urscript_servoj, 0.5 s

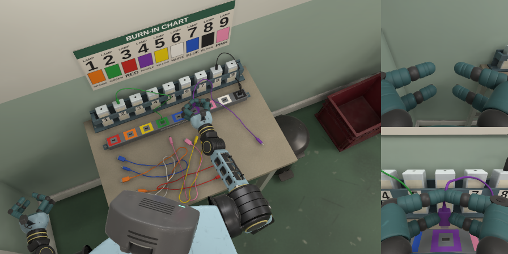R joints -6 16 -6 88 52 9 53, 587 -290 908, 100 -1 -4, -1 -100 1, 0, tips 19 -5 108, 19 6 107, -19 13 108, -19 -13 108. L joints -30 91 -34 125 109 66 52, 418 364 975, 100 0 -9, 0 -100 0, 22, tips 19 19 109, 19 -19 109, -19 -19 109, -19 19 109. Torso joints 771. Base. Camera -39 -51 2125, 39 -14 -91, -37 -93 -1
servoj([-0.1044, 0.2744, -0.0987, 1.5383, 0.9144, 0.1537, 0.9242]) # right
rq_move(255) # right
set_thumb([0.019, -0.005, 0.108]) # right
set_index([0.019, 0.006, 0.107]) # right
set_middle([-0.019, 0.013, 0.108]) # right
set_ring([-0.019, -0.013, 0.108]) # right
servoj([-0.5298, 1.5927, -0.5997, 2.1770, 1.9003, 1.1486, 0.9095]) # left
rq_move(205) # left
set_thumb([0.019, 0.019, 0.109]) # left
set_index([0.019, -0.019, 0.109]) # left
set_middle([-0.019, -0.019, 0.109]) # left
set_ring([-0.019, 0.019, 0.109]) # left
set_torso([0.771])
set_base([0.000, 0.000, 0.0000])

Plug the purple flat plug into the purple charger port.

servoj([-0.0626, 0.3491, -0.2121, 1.4148, 0.9044, 0.2917, 1.0210]) # right
set_thumb([0.019, 0.009, 0.094]) # right
set_index([0.019, -0.014, 0.087]) # right
set_middle([-0.019, -0.008, 0.088]) # right
set_ring([-0.019, 0.008, 0.088]) # right
